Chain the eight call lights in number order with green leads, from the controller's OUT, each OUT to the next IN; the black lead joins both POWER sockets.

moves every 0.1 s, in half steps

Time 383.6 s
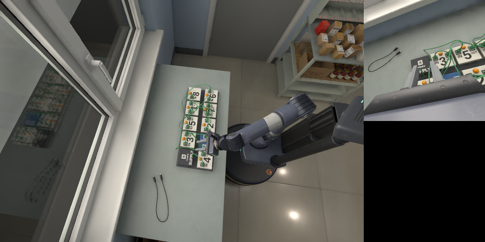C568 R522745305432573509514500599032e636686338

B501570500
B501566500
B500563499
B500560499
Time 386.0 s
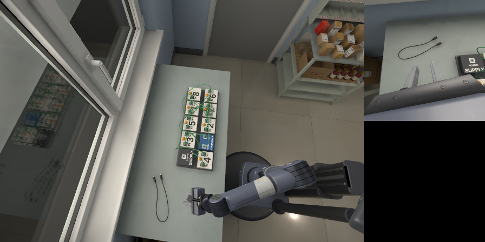C568 R503749244442581512493481598032e615688267

R475522520534464473500
R476524518535464471500
R478524517535464471500
R476526518535464471500
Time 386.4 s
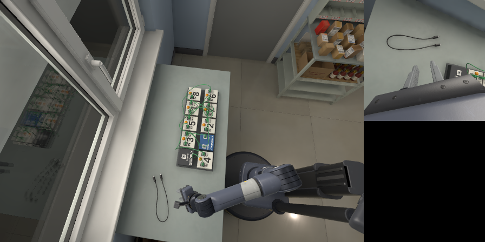C568 R498754248457588520462463585032e602691263

R476526518535464471500
R476526518535464471500
R478526517533464471500
R478526517535464471500
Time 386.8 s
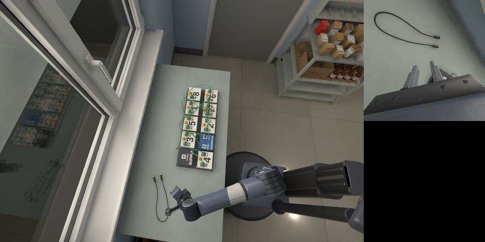C568 R492760251470590533433456559032e589697259

R478524517536464473500
R478524517534464473500
R476524518535464471500
R476524518535464471500
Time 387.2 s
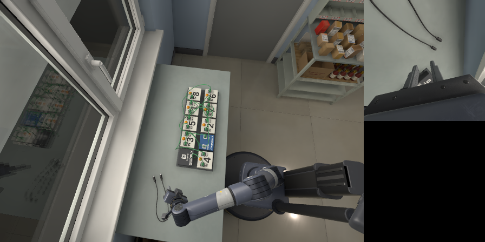C568 R487766255478585549411462526032e578705254

R476524518535464471500
R477520520533464471500
R473520521533464471500
R472520523534464473500
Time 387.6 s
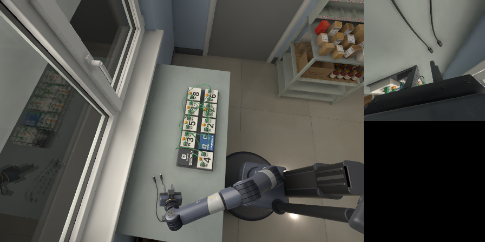C568 R481771259481575564402481493032e570712251

R468524526532466474500
R466536533525474480500
R469544536515484487500
R481538529507492494500
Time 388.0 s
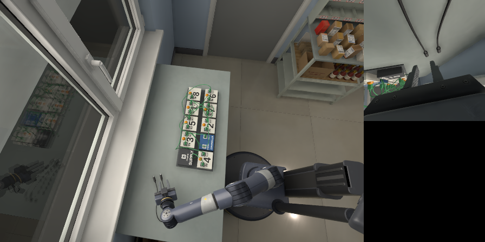C568 R474779265479565573404499472032e564719250

R493524517
R498510509501500502500
hold
hold
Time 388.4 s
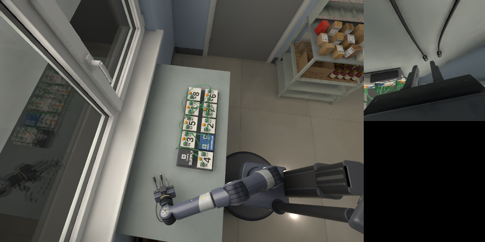C568 R472782267478564573404500471032e562721250

hold
hold
hold
R504496501
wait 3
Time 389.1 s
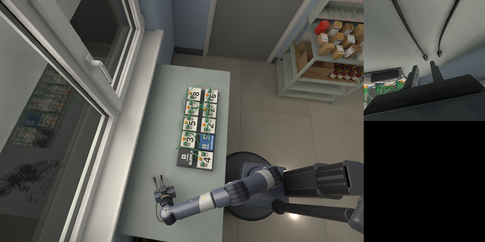C568 R473782267478564573404500471032e563721250

R497500505
R493502511
R490506516
R491510519
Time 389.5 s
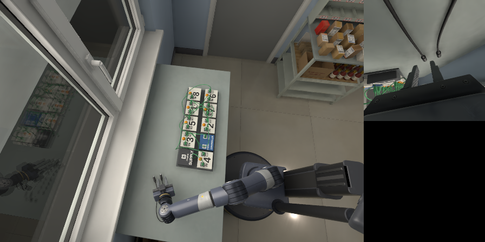C568 R471783269478564573404500471032e561722251

R493516519
R496518516
R498520513
R498516509
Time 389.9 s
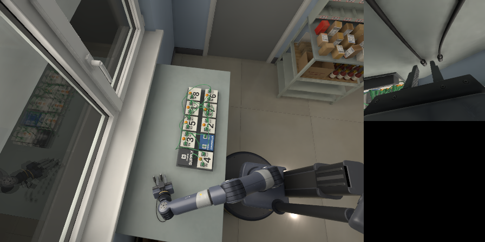C568 R469788272478564573404500471032e560723252

R501512504
R503506503
R502502501
hold
R501500502500502500468
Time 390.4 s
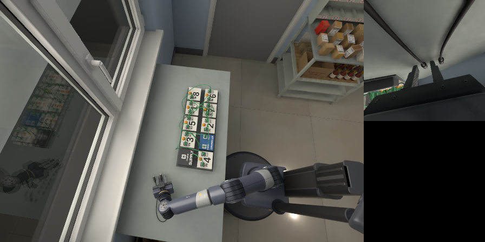C568 R469789273478564573404500471032e559724252

hold
hold
hold
hold
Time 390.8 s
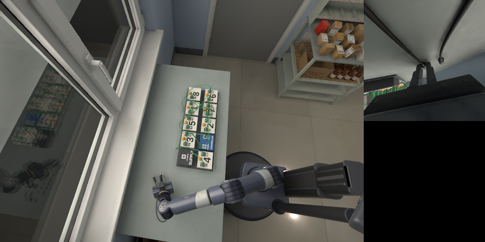C568 R469789273479564574404500472012e559725252

hold
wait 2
R502488501
R503474503
R509448508499500502500
